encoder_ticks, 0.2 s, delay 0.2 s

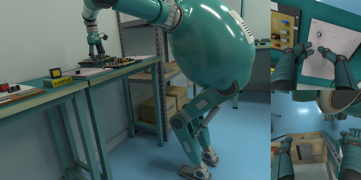R joints 73 127 2 132 -27 105 146, 221 -284 1037, -18 -1 -98, 0 100 -1, 126, tips 0 -75 146, 12 74 147, -12 74 147. L joints 136 112 -104 117 -77 85 135, 418 414 860, 0 0 -100, -24 97 0, 12, tips 0 14 144, 12 -18 146, -12 -12 146. Torso joints 332. Base. Camera -328 1003 949, 62 -73 -29, -78 -62 -12
2883,3498,2074,3555,1745,3247,3715,126,0,-75,146,12,74,147,-12,74,147,3600,3324,861,3385,1167,3013,3587,12,0,14,144,12,-18,146,-12,-12,146,332,0,0,2048

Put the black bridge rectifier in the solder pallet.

2883,3498,2074,3555,1745,3247,3715,126,0,-75,146,12,74,147,-12,74,147,3534,3342,880,3190,1168,3019,3846,14,0,16,145,12,-15,146,-12,-14,147,332,0,0,2048
